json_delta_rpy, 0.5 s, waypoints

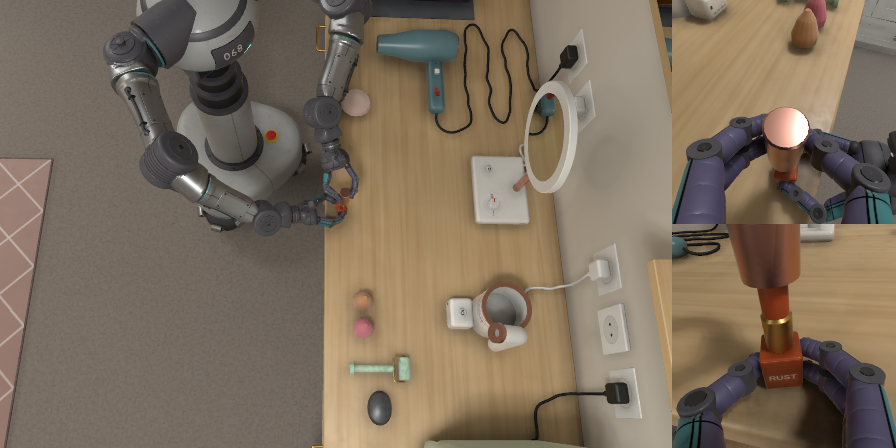R 497 -59 774, 49 82 -29, 86 -51 0, 16, tips 0 -15 96, 8 12 96, -8 12 97. L 499 -52 853, 76 -35 -55, -45 -89 -6, 14, tips 0 14 95, 8 -11 96, -8 -12 97. Camera 739 -396 1945, -18 25 -95, 71 71 5

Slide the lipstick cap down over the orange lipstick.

{"right": {"position": {"x": 0.0, "y": 0.1, "z": 0.0}, "grip": 0.01, "thumb": {"thumb_x": 0.0, "thumb_y": 18.3, "thumb_z": -8.6}, "index": {"index_x": 0.0, "index_y": -14.3, "index_z": -5.8}, "middle": {"middle_x": 0.0, "middle_y": -14.3, "middle_z": -5.8}}, "left": {"position": {"x": -1.9, "y": -3.8, "z": -7.9}, "rotation": {"roll": 1.7, "pitch": -0.9, "yaw": 0.0}, "grip": 0.01, "thumb": {"thumb_x": 0.0, "thumb_y": -12.5, "thumb_z": -4.5}, "index": {"index_x": 0.0, "index_y": 9.8, "index_z": -3.9}, "middle": {"middle_x": 0.0, "middle_y": 13.0, "middle_z": -5.0}}}
